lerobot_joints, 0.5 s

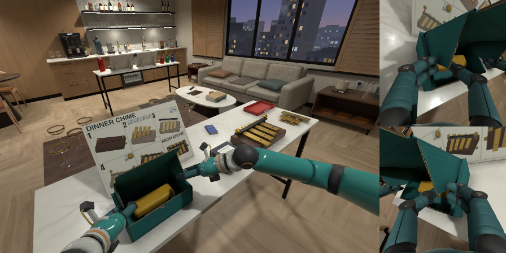R joints 52 49 -31 117 45 -52 140, 566 -68 915, 63 59 -51, 39 -81 -45, 14, tips 0 -16 146, 12 15 146, -12 15 147. L joints 39 49 -19 126 -144 59 -35, 547 139 915, 73 -45 -51, -23 -87 44, 15, tips 0 17 146, 12 -15 146, -12 -16 147. Torso joints 433. Base. Camera 163 134 1366, 75 -45 -49, -53 -85 -4
{"right_j1.pos": 51.9, "right_j2.pos": 49.1, "right_j3.pos": -31.1, "right_j4.pos": 117.3, "right_j5.pos": 44.7, "right_j6.pos": -52.0, "right_j7.pos": 139.9, "right_grip.pos": 11, "right_thumb_x.pos": 0.0, "right_thumb_y.pos": -16.1, "right_thumb_z.pos": 146.0, "right_index_x.pos": 11.5, "right_index_y.pos": 15.0, "right_index_z.pos": 146.1, "right_middle_x.pos": -11.5, "right_middle_y.pos": 14.9, "right_middle_z.pos": 146.5, "left_j1.pos": 39.4, "left_j2.pos": 49.5, "left_j3.pos": -19.4, "left_j4.pos": 126.3, "left_j5.pos": -143.5, "left_j6.pos": 59.3, "left_j7.pos": -34.7, "left_grip.pos": 12, "left_thumb_x.pos": 0.0, "left_thumb_y.pos": 16.9, "left_thumb_z.pos": 146.0, "left_index_x.pos": 11.5, "left_index_y.pos": -15.0, "left_index_z.pos": 146.3, "left_middle_x.pos": -11.5, "left_middle_y.pos": -15.7, "left_middle_z.pos": 147.0, "t1.pos": 432.6, "forward.pos": 0.0, "left.pos": 0.0, "turn_left.pos": 0.0}

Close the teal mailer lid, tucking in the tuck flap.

{"right_j1.pos": 48.8, "right_j2.pos": 56.0, "right_j3.pos": -27.3, "right_j4.pos": 122.9, "right_j5.pos": 58.4, "right_j6.pos": -47.5, "right_j7.pos": 135.6, "right_grip.pos": 18, "right_thumb_x.pos": 0.0, "right_thumb_y.pos": -20.1, "right_thumb_z.pos": 145.5, "right_index_x.pos": 11.5, "right_index_y.pos": 19.2, "right_index_z.pos": 146.2, "right_middle_x.pos": -11.5, "right_middle_y.pos": 19.5, "right_middle_z.pos": 146.8, "left_j1.pos": 33.1, "left_j2.pos": 60.6, "left_j3.pos": -12.7, "left_j4.pos": 127.4, "left_j5.pos": -122.5, "left_j6.pos": 47.2, "left_j7.pos": -43.3, "left_grip.pos": 64, "left_thumb_x.pos": 0.0, "left_thumb_y.pos": 49.0, "left_thumb_z.pos": 145.1, "left_index_x.pos": 11.5, "left_index_y.pos": -48.3, "left_index_z.pos": 146.0, "left_middle_x.pos": -11.5, "left_middle_y.pos": -48.5, "left_middle_z.pos": 146.2, "t1.pos": 432.7, "forward.pos": 0.0, "left.pos": 0.0, "turn_left.pos": 0.0}
